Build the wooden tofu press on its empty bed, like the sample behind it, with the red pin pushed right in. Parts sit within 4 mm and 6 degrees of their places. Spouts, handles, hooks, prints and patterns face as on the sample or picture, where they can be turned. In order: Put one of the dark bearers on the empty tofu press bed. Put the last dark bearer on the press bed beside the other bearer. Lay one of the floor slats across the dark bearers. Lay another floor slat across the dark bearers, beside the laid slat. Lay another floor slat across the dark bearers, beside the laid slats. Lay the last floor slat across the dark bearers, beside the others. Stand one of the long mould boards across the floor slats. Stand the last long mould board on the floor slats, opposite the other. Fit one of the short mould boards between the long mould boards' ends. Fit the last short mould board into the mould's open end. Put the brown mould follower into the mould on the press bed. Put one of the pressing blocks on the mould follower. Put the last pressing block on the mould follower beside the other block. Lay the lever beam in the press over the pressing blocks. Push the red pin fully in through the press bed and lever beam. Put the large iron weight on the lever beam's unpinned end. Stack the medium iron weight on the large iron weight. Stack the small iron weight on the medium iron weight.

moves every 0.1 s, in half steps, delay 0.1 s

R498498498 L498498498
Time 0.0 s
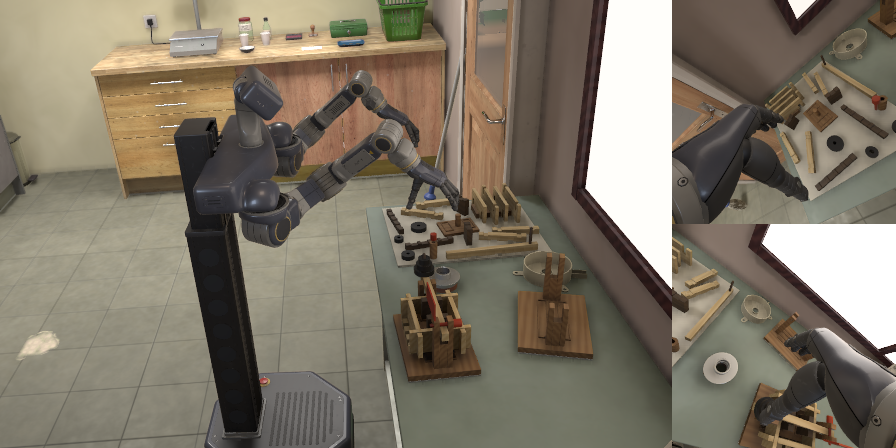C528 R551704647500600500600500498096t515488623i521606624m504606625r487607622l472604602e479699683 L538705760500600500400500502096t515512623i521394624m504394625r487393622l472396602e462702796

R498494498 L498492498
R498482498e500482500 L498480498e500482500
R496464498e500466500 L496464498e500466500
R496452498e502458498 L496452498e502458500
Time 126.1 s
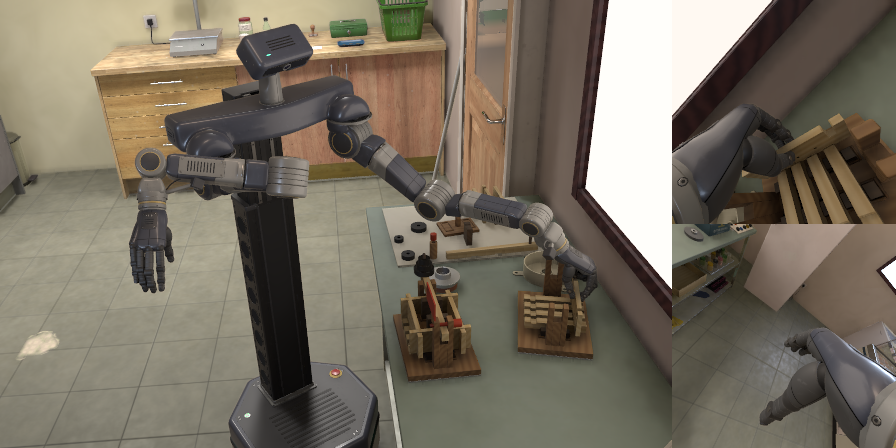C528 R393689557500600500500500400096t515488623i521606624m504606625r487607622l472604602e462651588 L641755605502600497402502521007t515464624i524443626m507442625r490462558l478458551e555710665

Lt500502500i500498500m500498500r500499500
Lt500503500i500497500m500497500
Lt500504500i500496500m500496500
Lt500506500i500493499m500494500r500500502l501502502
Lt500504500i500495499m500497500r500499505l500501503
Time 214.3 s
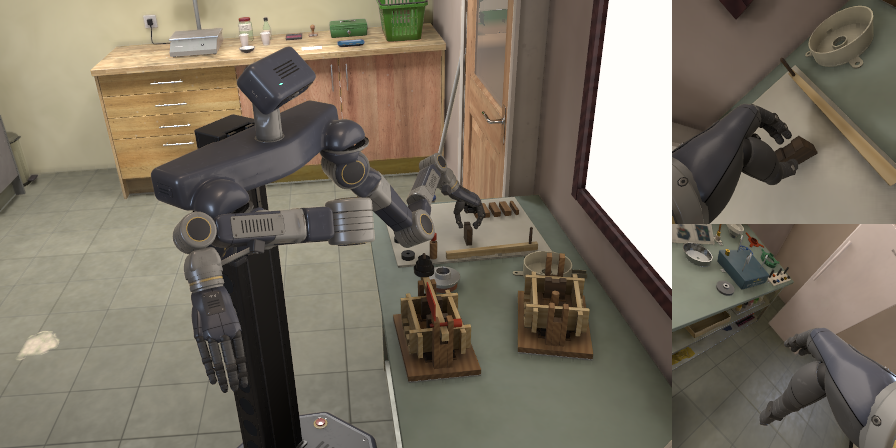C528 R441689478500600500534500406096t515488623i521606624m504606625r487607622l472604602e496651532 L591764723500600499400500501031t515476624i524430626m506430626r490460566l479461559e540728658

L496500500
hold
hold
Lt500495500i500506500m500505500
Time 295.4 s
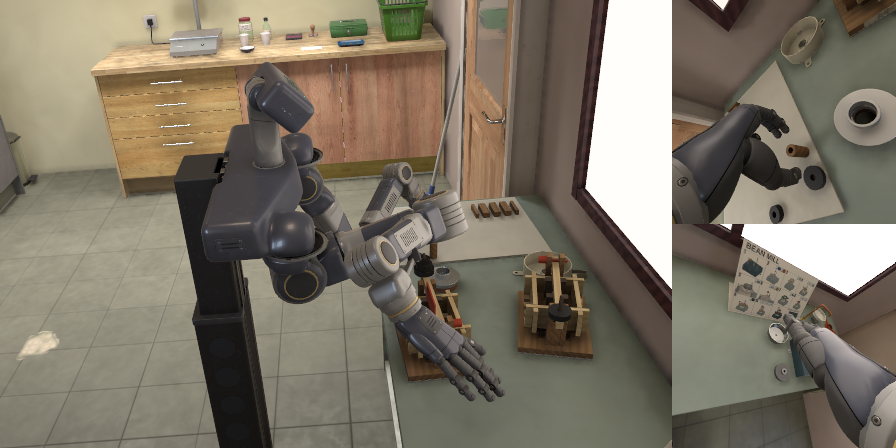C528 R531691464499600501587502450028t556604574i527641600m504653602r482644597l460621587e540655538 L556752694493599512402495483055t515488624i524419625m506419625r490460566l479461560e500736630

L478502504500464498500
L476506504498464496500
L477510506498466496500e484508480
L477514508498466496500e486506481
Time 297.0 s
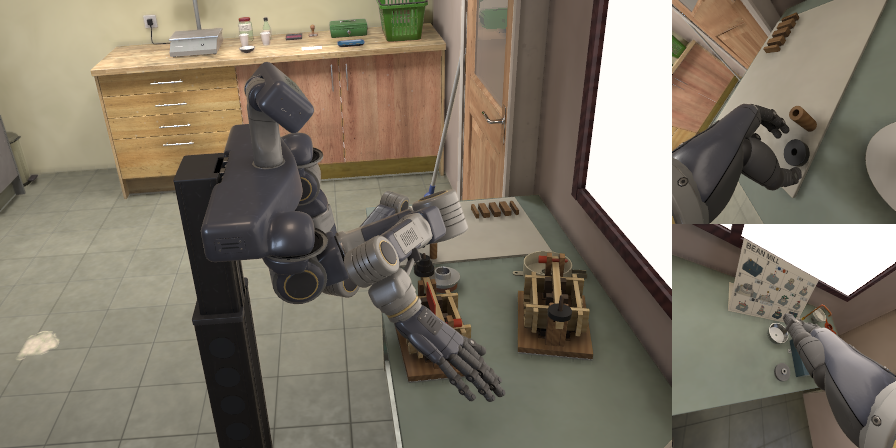C528 R531691464499600501587502450028t556604574i527641600m504653602r482644597l460621587e540655538 L546769699500600500448500414055t515488624i524419625m506419625r490460566l479461560e486742620

hold
hold
L496498502
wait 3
L500508498
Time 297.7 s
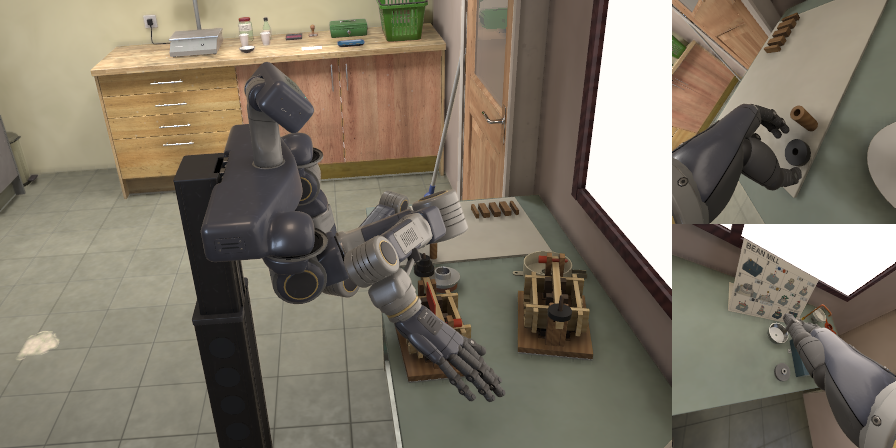C528 R531691464499600501587502450028t556604574i527641600m504653602r482644597l460621587e540655538 L546769700500600500448500414055t515488624i524419625m506419625r490460566l479461560e486742620

L500516498
L500520498
L498522498
L498520500
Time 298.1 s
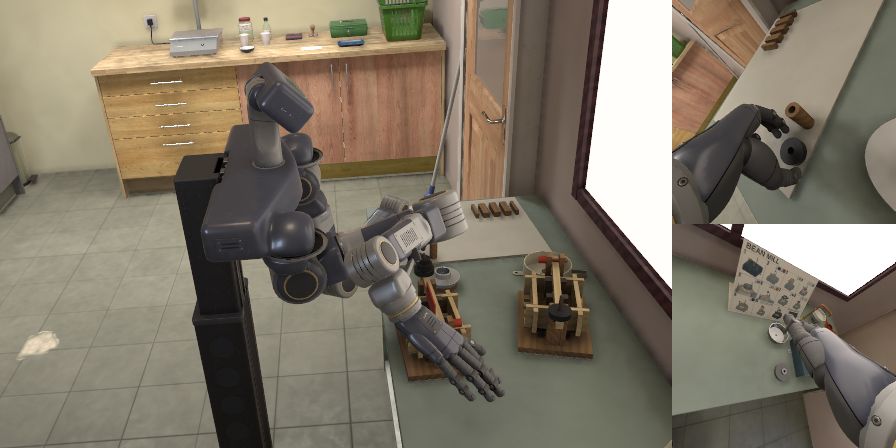C528 R531691464499600501587502450028t556604574i527641600m504653602r482644597l460621587e540655538 L546773699500600500448500414055t515488624i524419625m506419625r490460566l479461560e484742620

L498516500
L498508500
hold
hold
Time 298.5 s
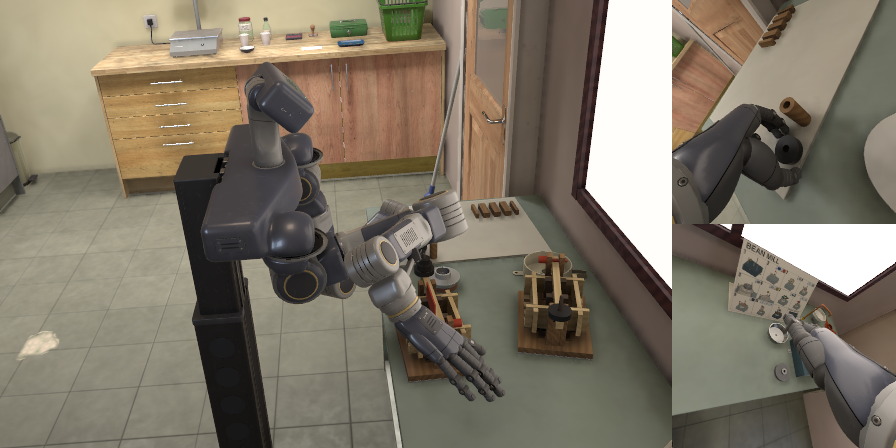C528 R531691464499600501587502450028t556604574i527641600m504653602r482644597l460621587e540655538 L546776699500600500448500414055t515488624i524419625m506419625r490460566l479461560e483742620

Lt500494500i500505500m500505500
hold
Li500505500m500505500
Lt500496500i500505500m500505500
Lt500496500i500505500m500505500
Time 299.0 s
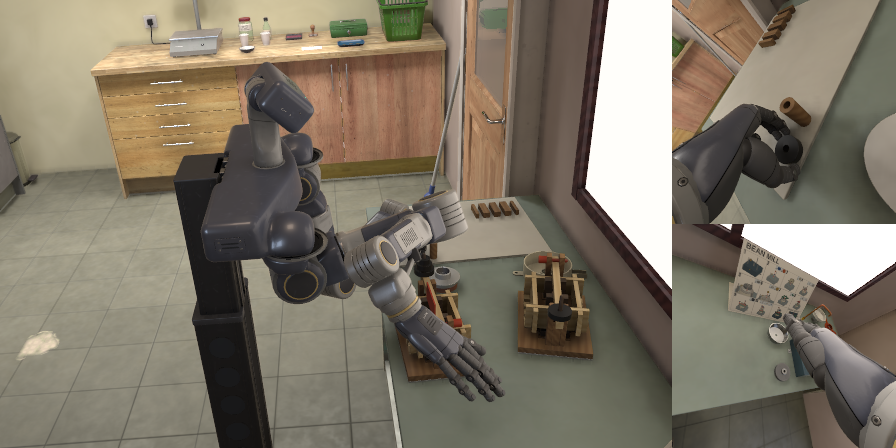C528 R531691464499600501587502450028t556604574i527641600m504653602r482644597l460621587e540655538 L546776699500600500448500414044t515483624i524424625m506424625r490460566l479461560e483742620

Li500505500m500505500
Lt500501500i500501500m500501500
Lt500492499i500503500m500503499r500500499l500500499
Lt501483496i499507498m500507497r500500497l500500497
Lt502476494i499511497m500510496l501500497
L498494500t502478495m500510497r500500497
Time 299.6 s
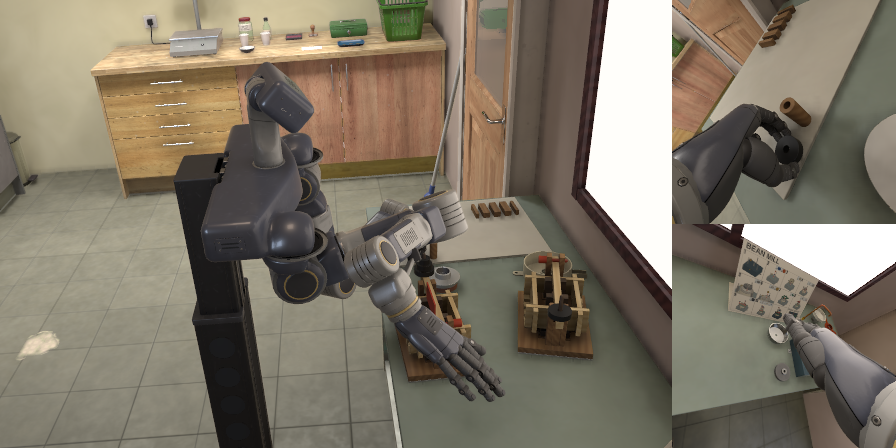C528 R531691464499600501587502450028t556604574i527641600m504653602r482644597l460621587e541655538 L546776699500600500448500414038t515480624i524427625m506427625r490460565l478461559e483742620

L498484500t502478495i499512498m500511497r500500497l501499497
L500468500
L500452500r500500497
L498456498r500499497l500500498
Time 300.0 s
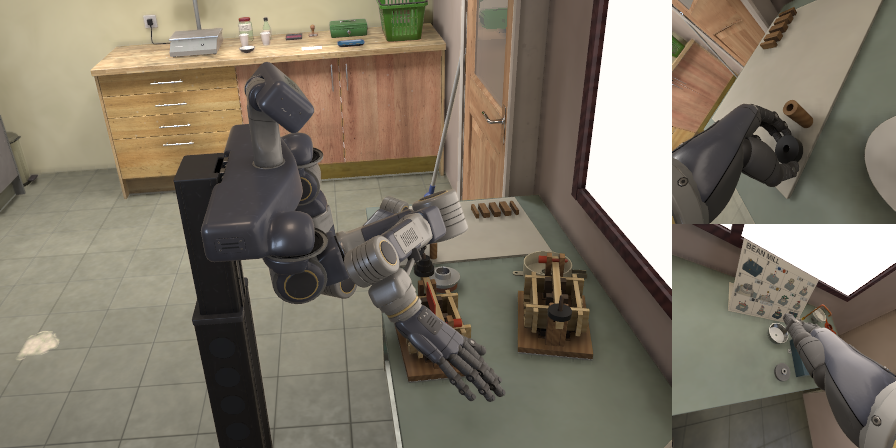C528 R531691464499600501587502450028t556604574i527641600m504653602r482644597l460621587e540655538 L546773699500600500448500414036t515479624i524428625m506428625r490460561l479460555e484742620

L498478498
L498494500r500499497l500500498
hold
hold
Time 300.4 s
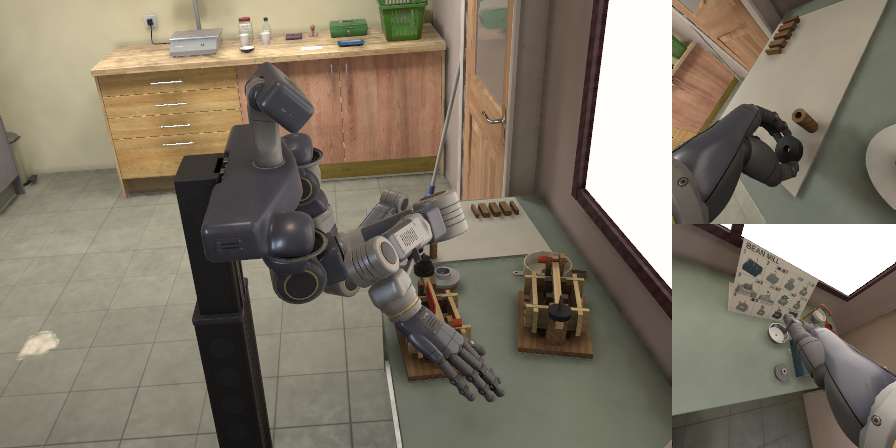C528 R531691464499600501587502450028t556604574i527641600m504653602r482644597l460621587e540655538 L546767699500600500448500414036t515479624i524428625m506428625r490459558l479460553e486742620

L510476479500504498500r500499499l500499499
L522454456500508498500
L534450435500516500500
L545458420500522500500i498512497r499499499l500499499
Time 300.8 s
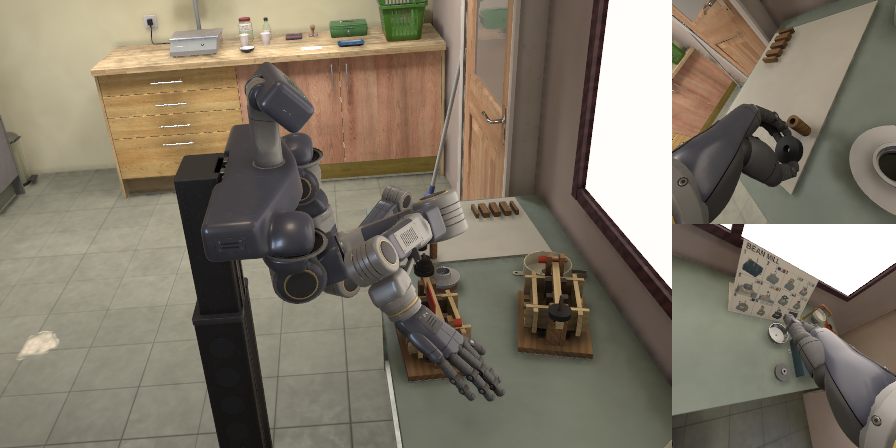C528 R531691464499600501587502450028t556604574i527641600m504653602r482644597l460621587e540655538 L550761693501600500444500417036t515479624i524428625m506428625r490458557l478459551e486741619

L550464412500526500500
L550466412500528500500
L550468412498526498500
L550470412498526498500e518494482
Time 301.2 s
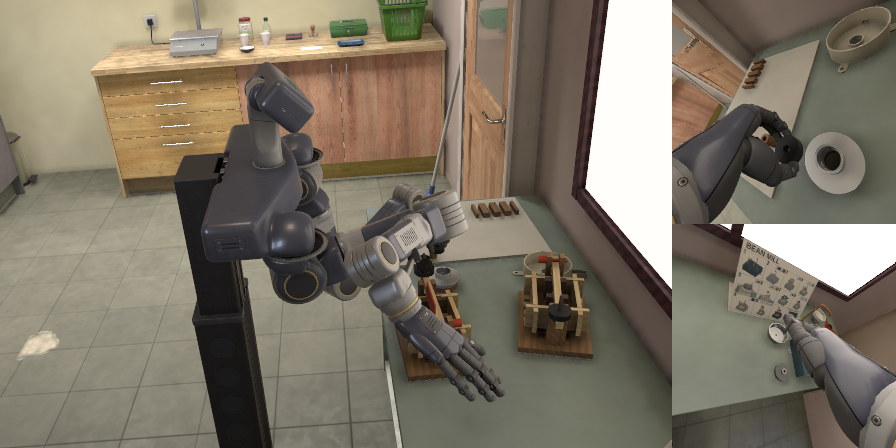C528 R531691464499600501587502450028t556604574i527641600m504653602r482644597l460621587e540655538 L561753674501600501429501430036t515479624i524428625m506428625r489458556l478458551e486741617

L550470412500528500500e522490480
L550470412500526500500e524488482
L550472414500526498500e526488482
L550472414500526498500
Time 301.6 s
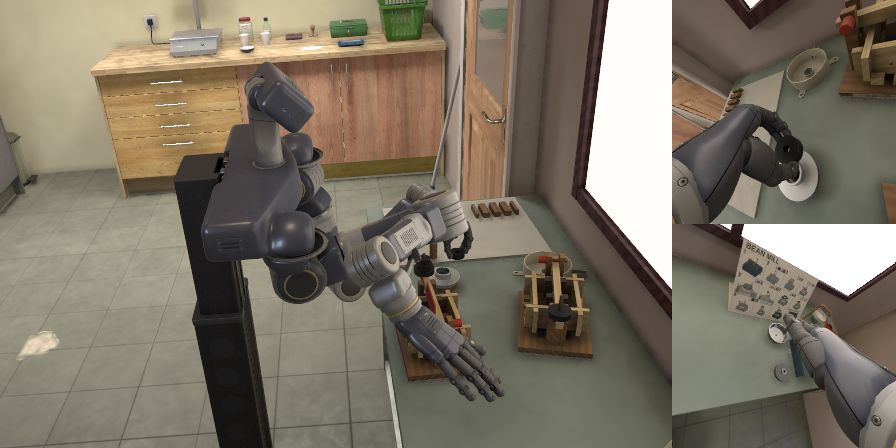C528 R531691463499600501587502450028t556604574i527641600m504653602r482644597l460621587e541655538 L572747654501600500416501445036t515479624i524428625m506428625r489458556l478458551e490739613

L552470412500526500500
L552470412498526500500
L550470414500526500500
L550470414500526498500
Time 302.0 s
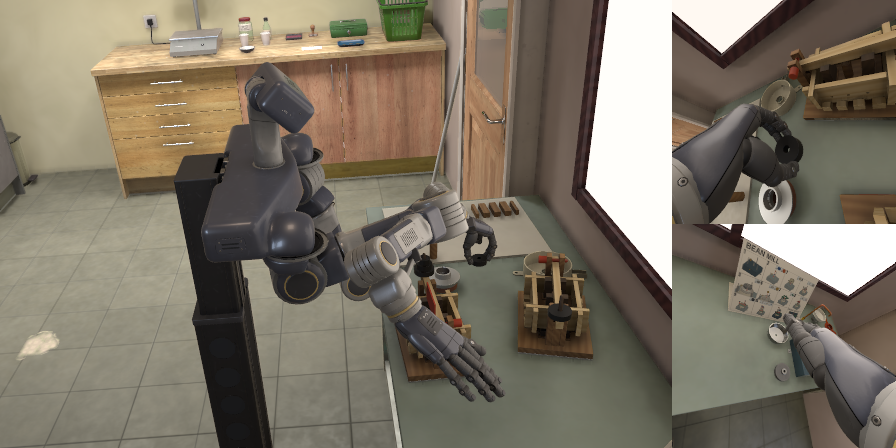C528 R531691463499600501587502450028t556604574i527641600m504653602r482644597l460621587e540655538 L584741634501600500407501463036t515479624i524428625m506428625r489458556l478458551e497736608

L552470414500526498500
L552472414500526500500
L550472414500526500500
L550470414500526500500
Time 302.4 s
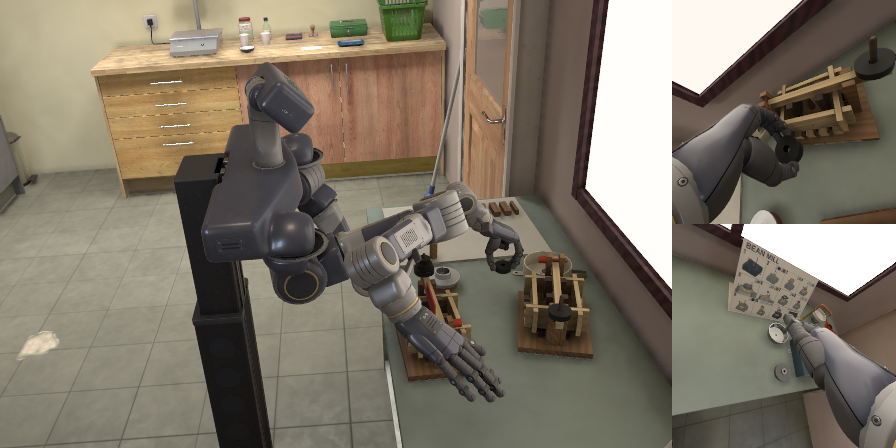C528 R531691463499600501587502450028t556604574i527641600m504653602r482644597l460621587e540655538 L595735614501600501401501483036t515479624i524428625m506428625r489458556l478458551e505730604

L550470414500524500500
L550470412500524498500
L550470412500526498500
L550470414500526500500e541442473
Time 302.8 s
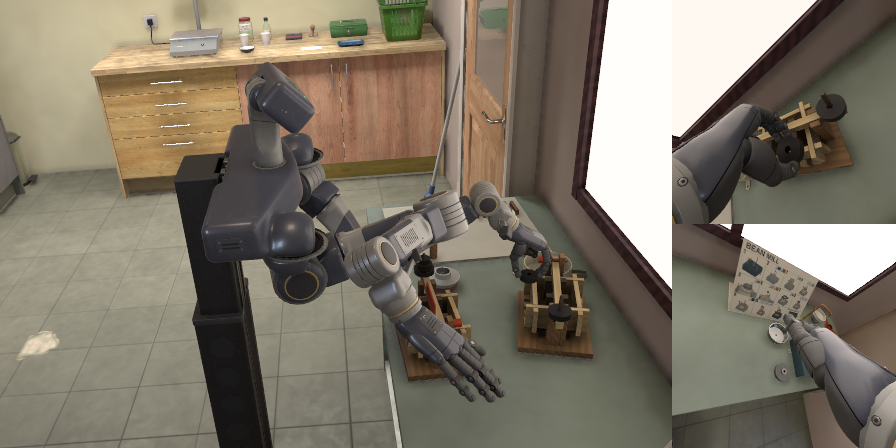C528 R531691463499600501587502450028t556604574i527641600m504653602r482644597l460621587e540655538 L607729594501600501400501502036t515479624i524428625m506428625r489458556l478458551e514721599

L547470418500524500500
L545476422500522500500
L533494443498518498500
L517510469498512498500
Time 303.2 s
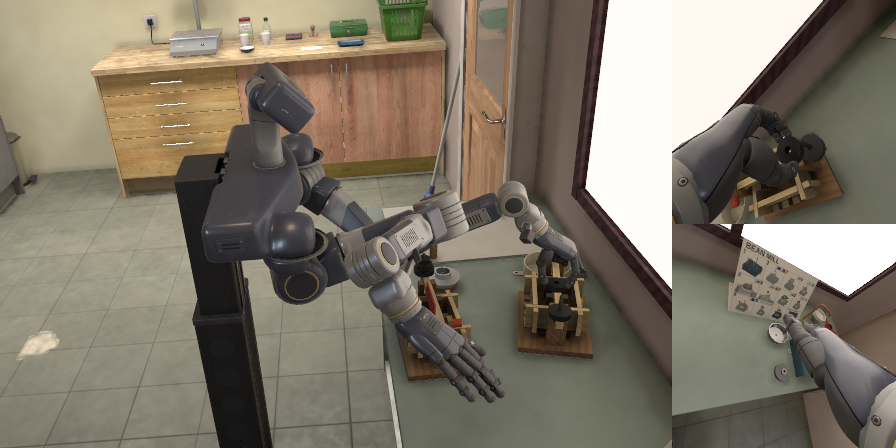C528 R531691463499600501587502450028t556604574i527641600m504653602r482644597l460621587e541655537 L617724576500600502402500520036t516479624i524428625m506428625r489458556l478458551e523708594

L505510488t503477494r500499500
hold
hold
hold
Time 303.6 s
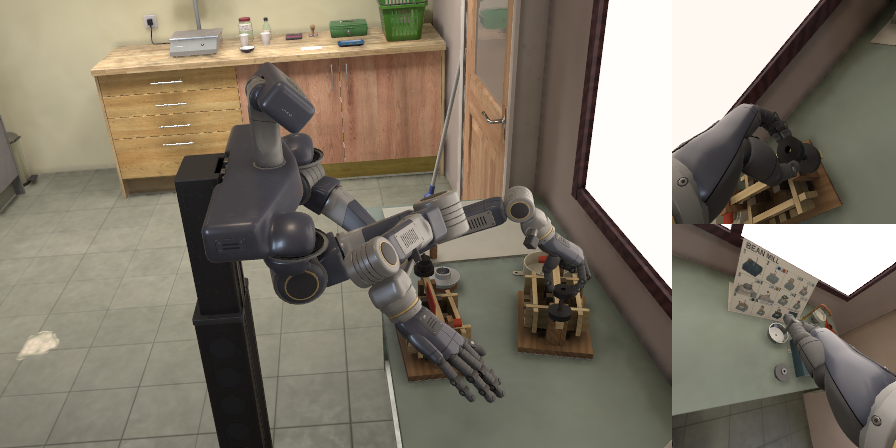C528 R531691463499600501587502450028t556604574i527641600m504653602r482644597l460621587e541655537 L619726573501600501403500524036t516479624i524428625m506428625r490457556l478458551e524706593

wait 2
L498498504
hold
L498498504
hold
Lt501477494
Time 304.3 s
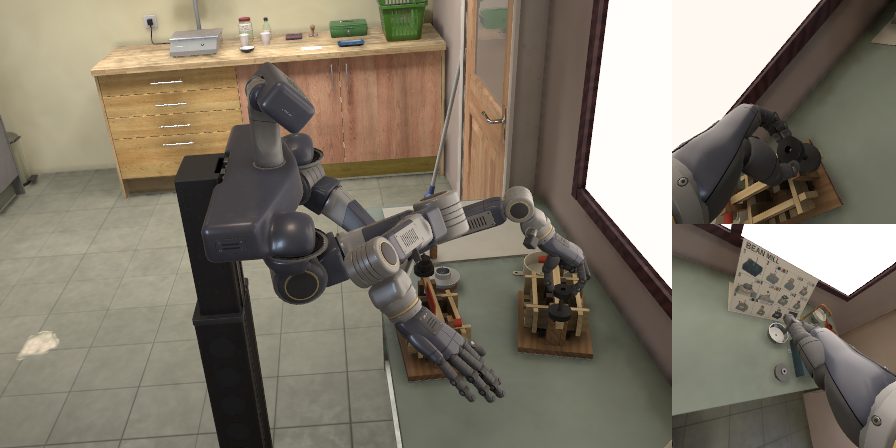C528 R531691463499600501587502450028t556604574i527641600m504653602r482644597l460621587e541655537 L619726573501600501403501524036t517479624i524428625m506428625r490457556l478458551e524706593

hold
hold
L496498504498496502500
L496502504498494502500
L498508502
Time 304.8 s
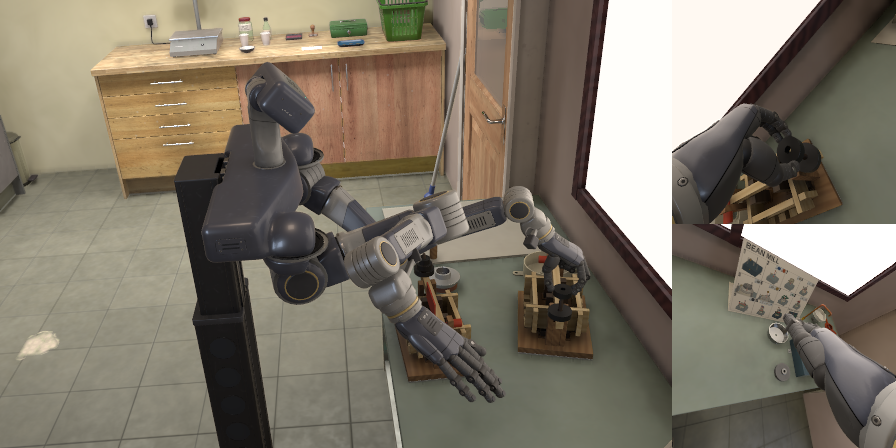C528 R531691463499600501587502450028t556604574i527641600m504653602r482644597l460621587e541655537 L619726574500600501403500522036t516479624i524428625m506428625r490457556l478458551e524706593

L498514500
L498520502
L498524504
L496524504
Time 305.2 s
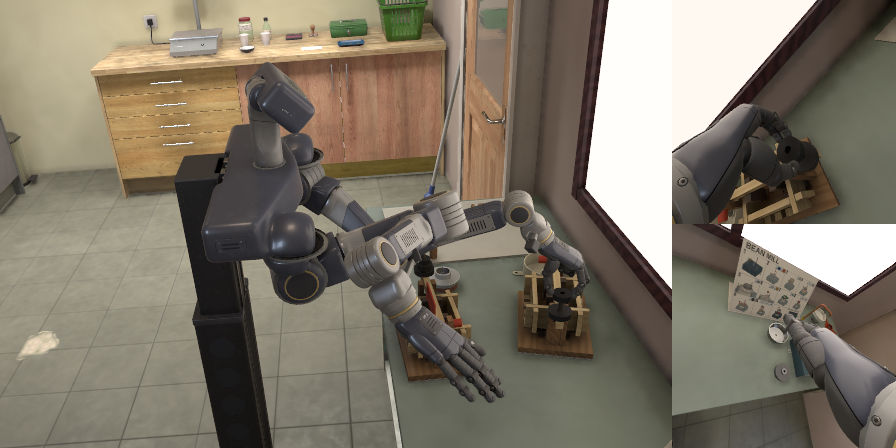C528 R531691463499600501587502450028t556604574i527641600m504653602r482644597l460621587e541655537 L619730574500600500402500521036t516479624i524428625m506428625r490457556l478458551e523707594

L496524502
L498524502
L498522502
L498514502
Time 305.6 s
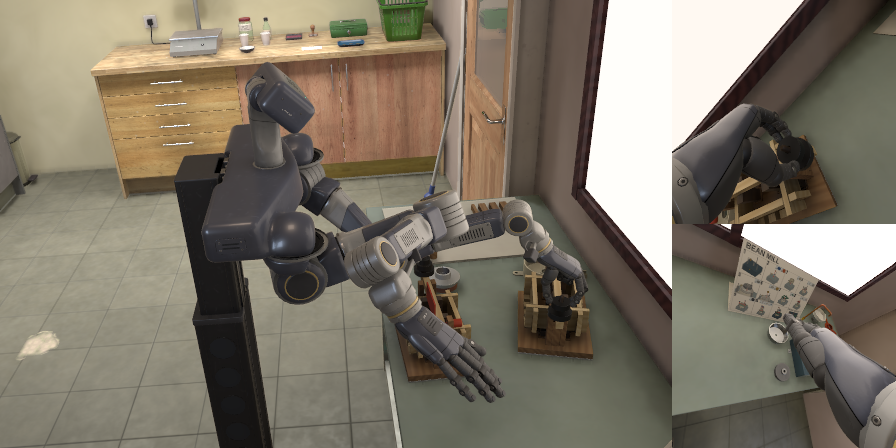C528 R531691463499600501587502450028t556604574i527641600m504653602r482644597l460621587e541655537 L619736574500600500402500521036t516479624i524428625m506428625r490457556l478458551e522710595

L498506502
hold
hold
L498500502
Lt500477494m500510498
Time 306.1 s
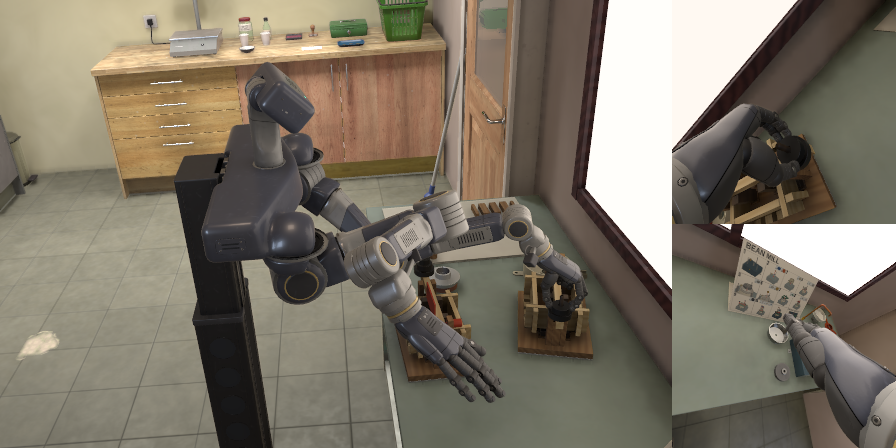C528 R531691463499600501587502450028t556604574i527641600m504653602r482644597l460621587e541655537 L619738574500600500402500521036t516479624i524428625m506428625r490457556l478458551e521711595

hold
hold
Lt501488498i499506499m500505499
Lt501500500i499500500m500500499
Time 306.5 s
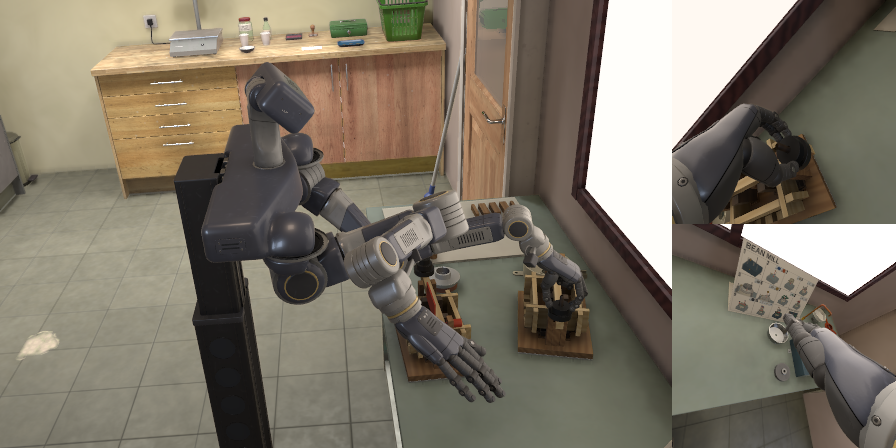C528 R531691463499600501587502450028t556604574i527641600m504653602r482644597l460621587e541655537 L619738574500600500402500521036t515479624i524428625m506428626r490457556l478458551e521711595

Lt501502500i500498500m500499500
Lt501502500i500497500m500497500
Lt500503500i500496500m500496500
Lt500507500i500493500m500492500r500501502l500501501
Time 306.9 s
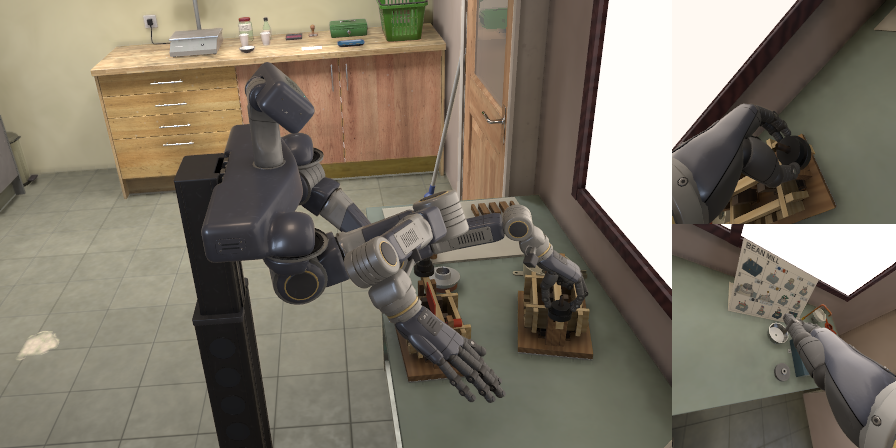C528 R531691463499600501587502450028t556604574i527641600m504653602r482644597l460621587e541655537 L619738574500600500402500521041t516482624i524426625m506426625r490457556l478458551e521711595

Lr500500504l501503503
L496498502t500504500r500501504l500501504
Li500498500r501503504l501501503
Lr500503504l501500506
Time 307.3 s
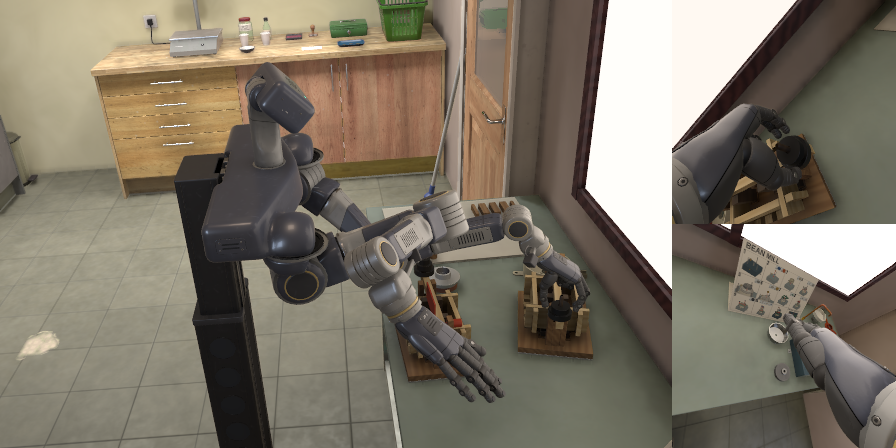C528 R531691463499600501587502450028t556604574i527641600m504653602r482644597l460621587e541655537 L619738574500600500402500521054t515488624i524420625m506419625r490458560l478460554e521711595

Lr500501504
Lr500499504
Lr500500502
Lr500500502
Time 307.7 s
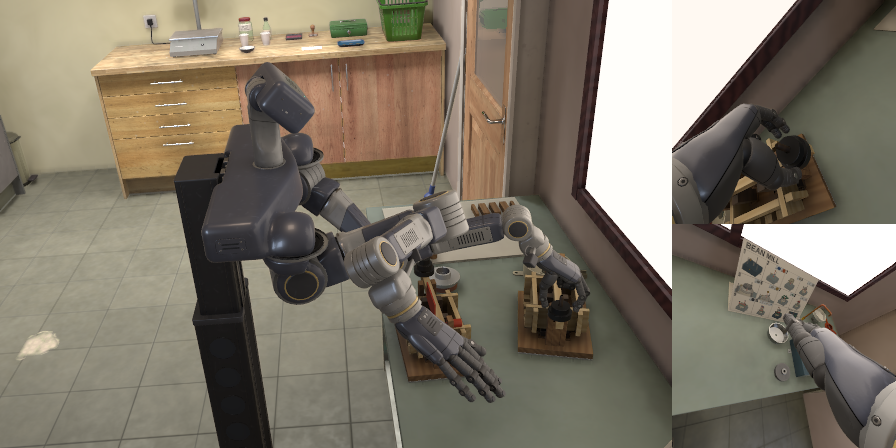C528 R531691463499600501587502450028t556604574i527641600m504653602r482644597l460621587e541655537 L619738574500600500402500521055t515488624i524419625m506419625r490459565l479460559e521711595

L498492502
L498484502
L492476517
L484474543
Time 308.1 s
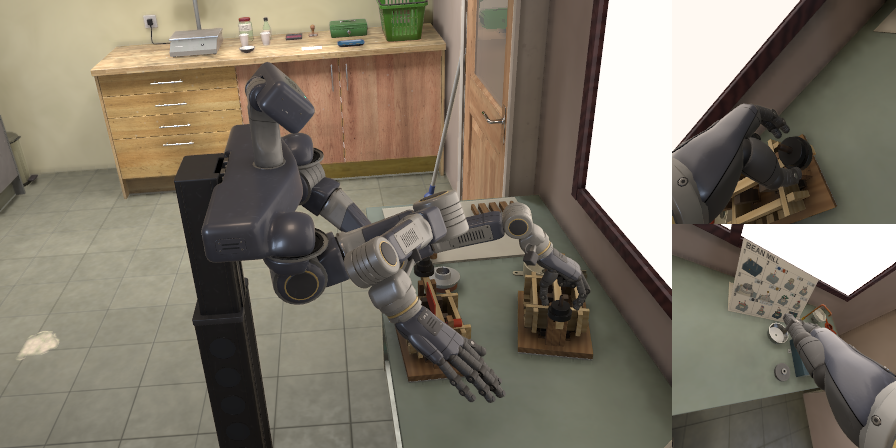C528 R531691463499600501587502450028t556604574i527641600m504653602r482644597l460621587e541655537 L619736574500600500402500521055t515488624i524419625m506419625r490460566l479460559e522710595

L478482568
L472498590498502500500
L467510599
L467514601e485530529
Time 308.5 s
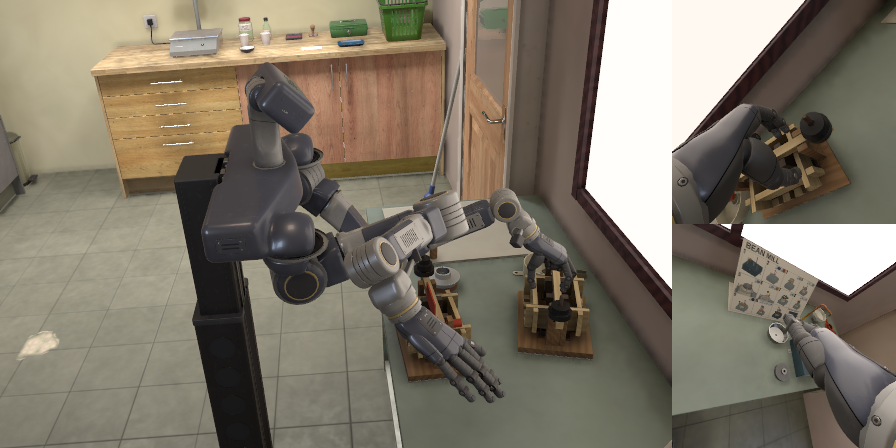C528 R531691463499600502587502450028t556604574i527641600m504653602r482644597l460621587e541655537 L614734590501600500402501522055t515488624i524419625m506418625r490460566l479460559e520715599

L465516599500502502500
L463516597
L461516597500502500500
L459516595
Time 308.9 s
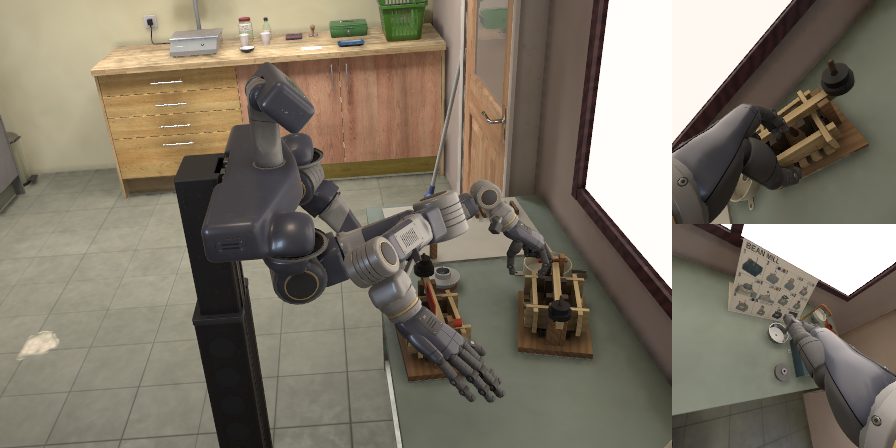C528 R531691463499600501587502450028t556604574i527641600m504653602r482644597l460621587e541655537 L607738612500600499403500523055t515488624i524419625m506418625r490460566l479460559e516722606

L455514594
L455514594500502502500
L453514594
L454512592498502500500
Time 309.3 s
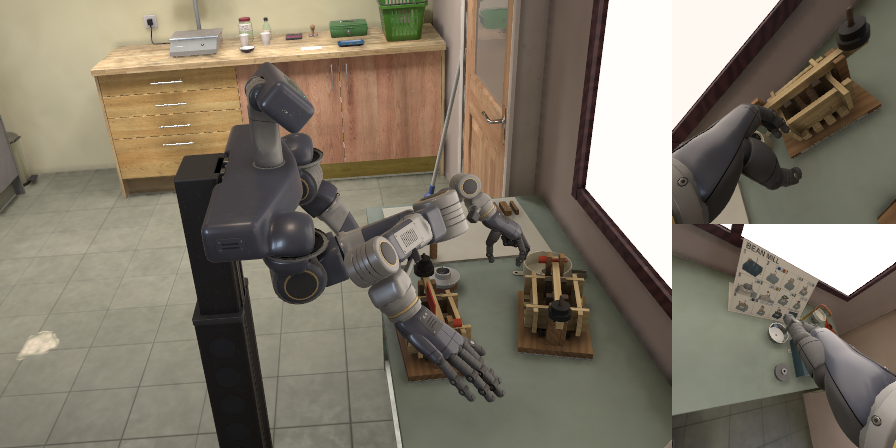C528 R531691463499600501587502450028t556604574i527641600m504653602r482644597l460621587e541655537 L598741634500600499403500524055t515488624i524419625m506418625r490460566l479460559e513727614

L452512592e496506528
L450512592
L450512592
L450512590500502500500
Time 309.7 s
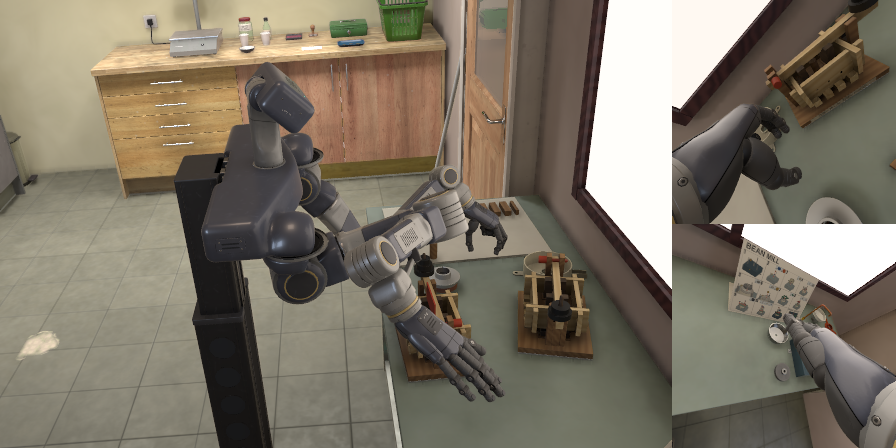C528 R531691463499600501587502450028t556604574i527641600m504653602r482644597l460621587e541655537 L588744654500600498403501525055t515488624i524419625m506418625r490460566l479460559e511729621

L448512590
L446512590
L446512588
L446514588502502500500
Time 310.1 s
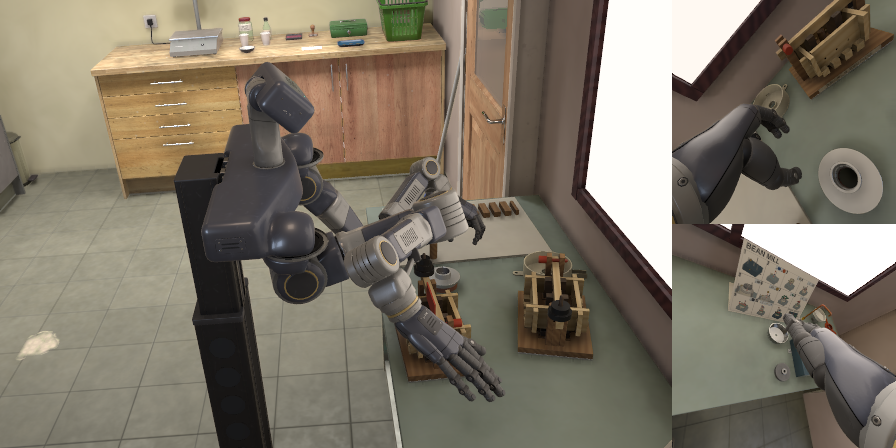C528 R531691464499600501587502450028t556604574i527641600m504653602r482644597l460621587e541655538 L576747675500600498403501526055t515488624i524419625m506418625r490460566l479460559e511729630

L444516587
L442516585
L440518583e498486546
L439518581
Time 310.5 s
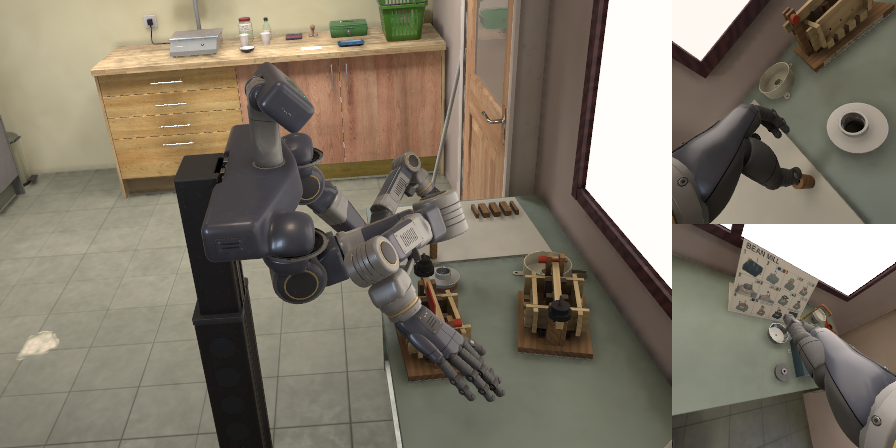C528 R531691464499600501587502450028t556604574i527641600m504653602r482644597l460621587e541655538 L564751694500600499404501527055t515488624i524419625m506418625r490460566l479460559e510728641

L437520579502502500500
L433524576
L431524574
L431526572
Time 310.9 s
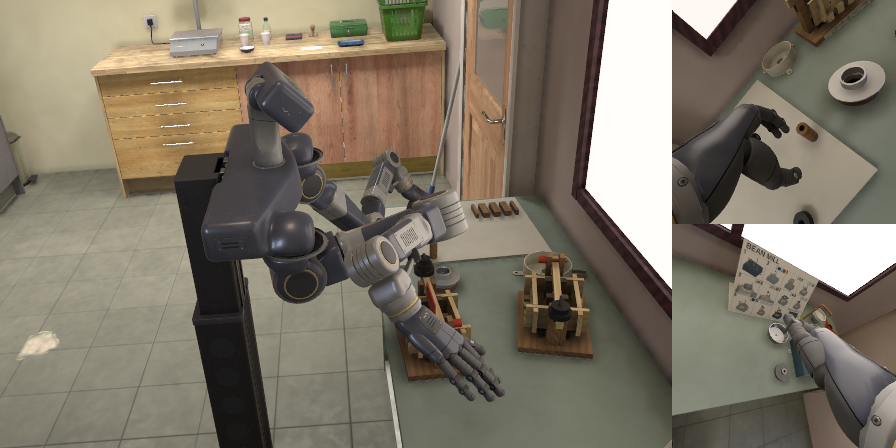C528 R531691464499600501587502450028t556604574i527641600m504653602r482644597l460621587e541655538 L550756712500600499404501528055t515488624i524419625m506418625r490460566l479460559e507725652

L433526572
L436528569
L449534552502502502500
L471542528
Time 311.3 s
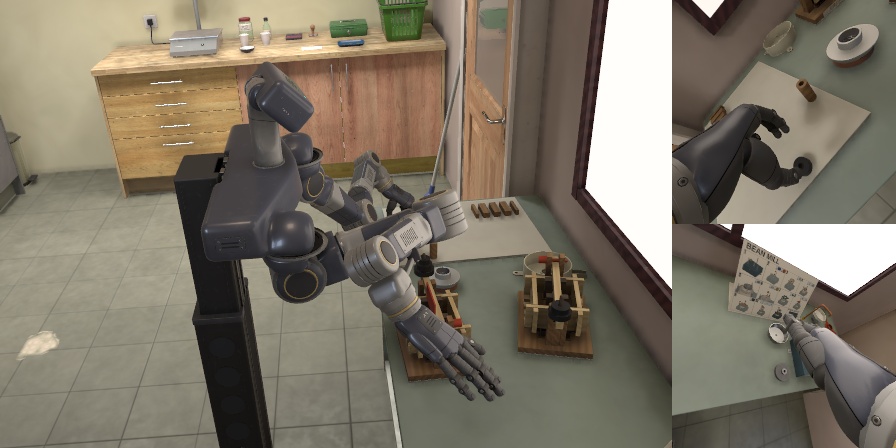C528 R531691464499600501587502450028t556604574i527641600m504653602r482644597l460621587e541655538 L536763728500600499404500528055t515488624i524419625m506418625r490460566l479460559e501721665

L489536509502500500500
hold
hold
hold
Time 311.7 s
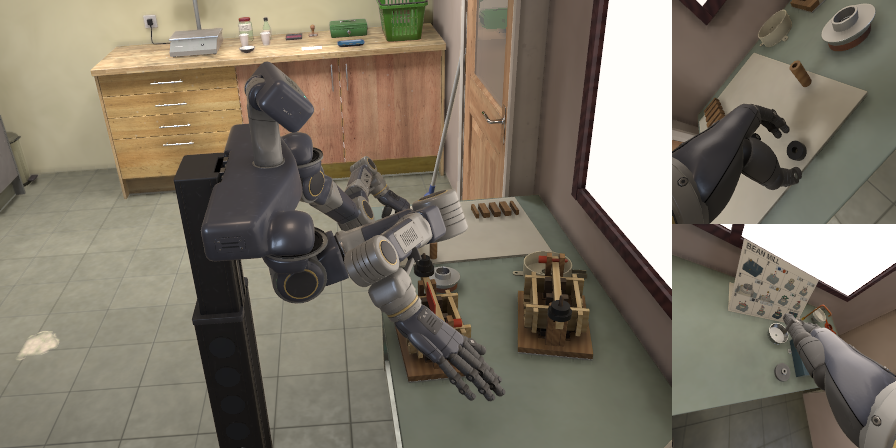C528 R531691464499600501587502450028t556604574i527641600m504653602r482644597l460621587e541655538 L534769731500600500404500528055t515488624i524419625m506418625r490460566l479460559e499720668

hold
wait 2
L498498496
L499498494
hold
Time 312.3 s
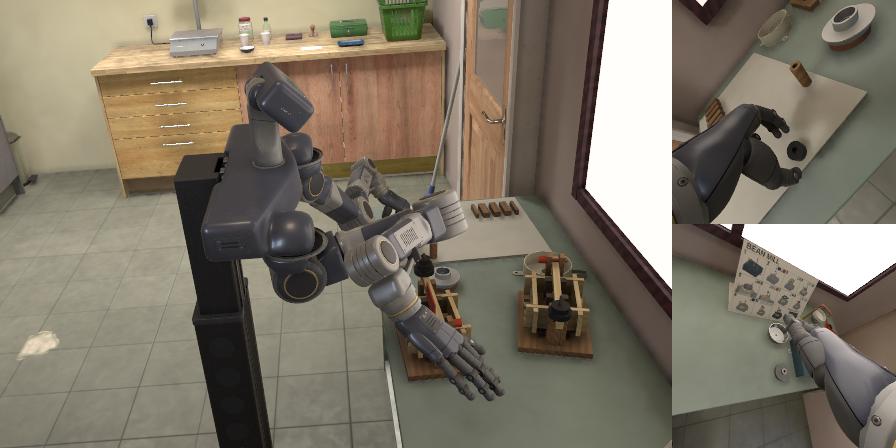C528 R531691464499600501587502450028t556604574i527641600m504653602r482644597l460621587e541655538 L534769731500600500404500528055t515488624i524419625m506418625r490460566l479460559e499720668

hold
hold
L500506500t500495500i500505500m500505500
L500514500502498498500
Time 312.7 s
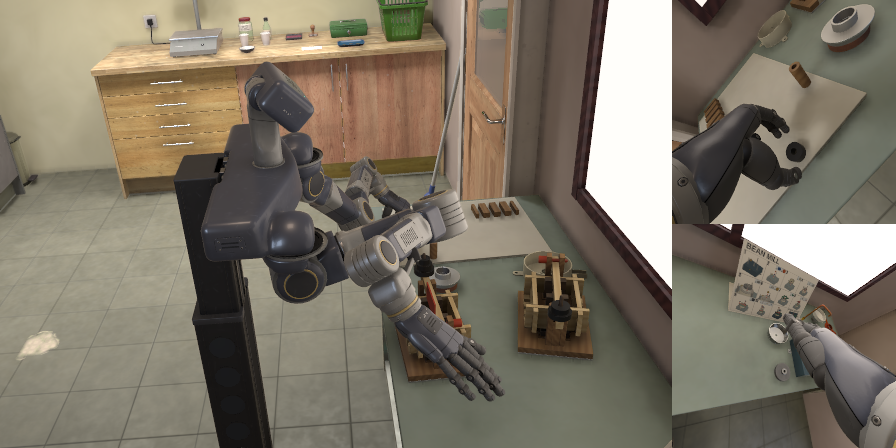C528 R531691464499600501587502450028t556604574i527641600m504653602r482644597l460621587e541655538 L534769730500600500404500528055t515488624i524419625m506419625r490460566l479460559e499721667

L500520498t500495500i500505500m500505500
L500522496i499501500m500501500
L498518498t500490499i499505500m500505499r500500498l500500499
L496514498t500498500i500502500m500502500r500500499l500501500
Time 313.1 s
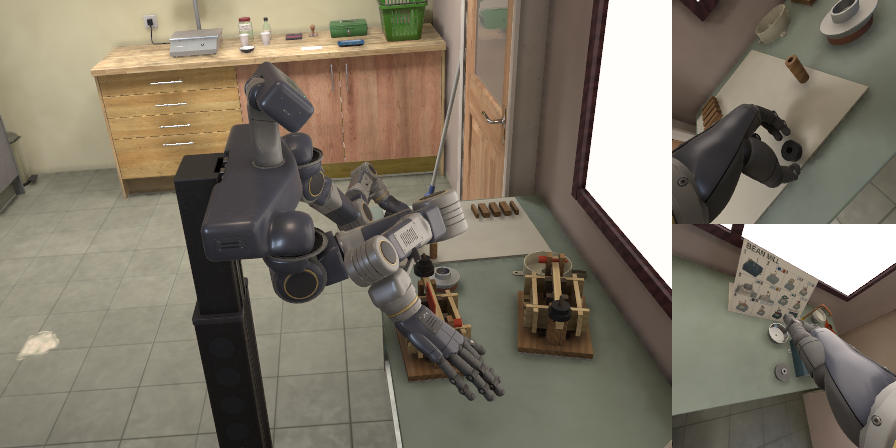C528 R531691464499600501587502450028t556604574i527641600m504653602r482644597l460621587e541655538 L535774730500600500404500528044t516483624i524424625m506424625r490460566l479460559e498722667

Lt499501500i501500500m501500500r500500501
Li500498500m500498500r500500501
hold
hold
Lt500495500i500504500m500504500
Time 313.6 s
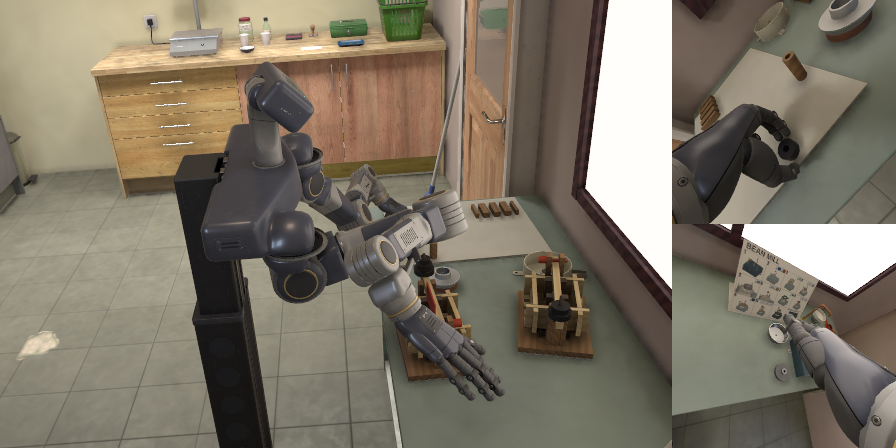C528 R531691464499600501587502450028t556604574i527641600m504653602r482644597l460621587e541655538 L535776730500600500404500528043t515482624i524425625m506425625r490460566l479461559e498722667

Li500505500
Lt500495500i500505500m500504500
Lt500495500i500505500m500504500
Lt500496500i500505500m500504500
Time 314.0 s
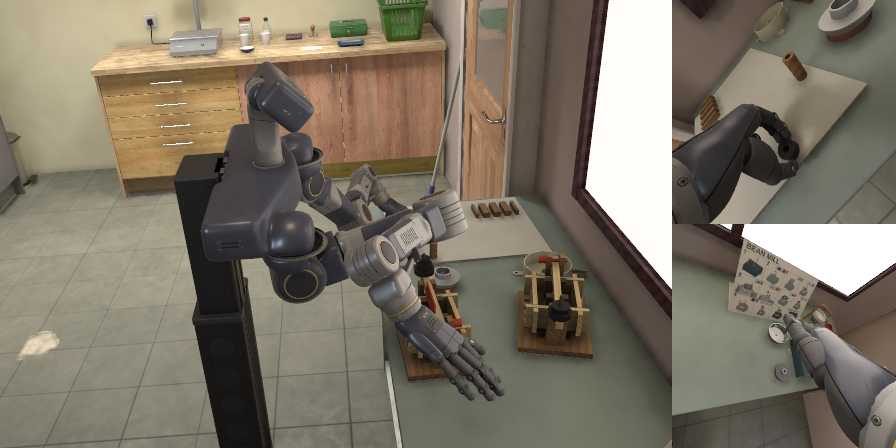C528 R531691464499600501587502450028t556604574i527641600m504653602r482644597l460621587e541655538 L535776730500600500404500528033t515477624i523430625m506429625r490460566l479461559e498722667

Lt500496500i500505500m500504500
Lt500501500i500501500m500504500
Lm500504501
Lt500498499i500502499m500499500
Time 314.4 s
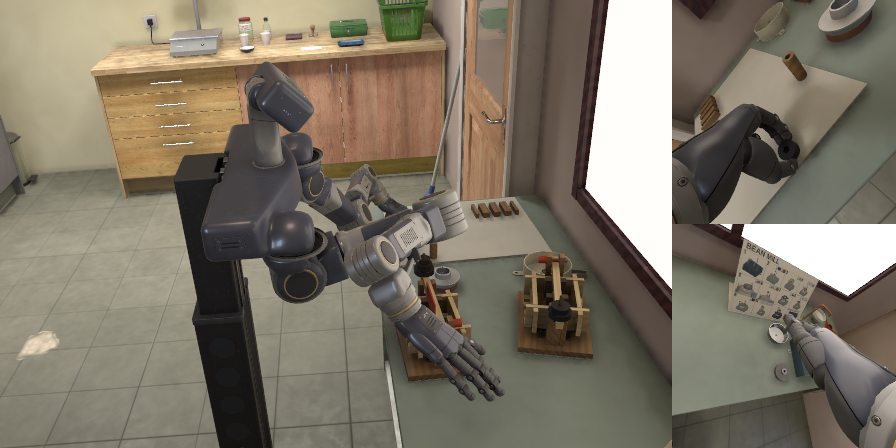C528 R531691464499600501587502450028t556604574i527641600m504653602r482644597l460621587e541655538 L535776730500600500404500528028t515476625i524432626m506433625r490460566l479461559e498722667

Lt501490498i500505499m500501499r500500499
Lt501485497i499507499m500503498r500500497l501500497
Lt501489498i499506499
Lt501489497i499507498m500505498r500500497
